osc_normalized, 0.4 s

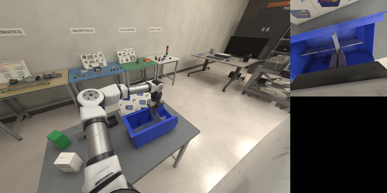R 663 -343 171, -1 1 -100, 0 -100 -1, 2. Base. Head -28 36. Camera 247 -41 685, 71 -38 -59, -47 -88 0

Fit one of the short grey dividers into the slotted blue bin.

[0.001, 0.002, -0.104, 0.000, 0.000, 0.000, 0.99, 0.000, 0.000, 0.000, 0.000, 0.000]
